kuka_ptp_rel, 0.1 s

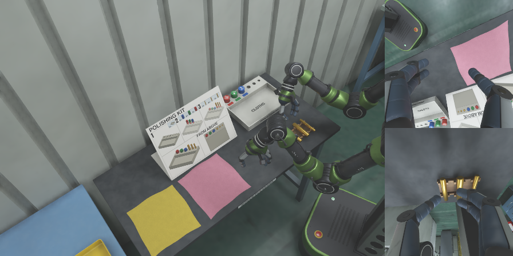R joints -10 21 100 46 -107 147, 513 -46 975, -32 12 -94, -35 -94 0, 30, tips 0 -24 145, 12 23 147, -12 23 147. L joints 11 19 124 -19 -106 -163, 525 342 1061, 0 0 -100, 77 64 0, 76, tips 0 47 146, 12 -46 147, -12 -46 147. Torso joints 635. Base. Camera 249 1096 2321, 38 -49 -78, -85 -53 -8

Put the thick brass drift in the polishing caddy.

R: PTP_REL {A1 0.07, A2 -2.25, A3 2.37, A4 -0.06, A5 0.04, A6 0.21}
R: GRIP(29.6)
L: PTP_REL {A1 0.00, A2 0.02, A3 -0.06, A4 0.01, A5 0.03, A6 0.01}
L: GRIP(76.0)
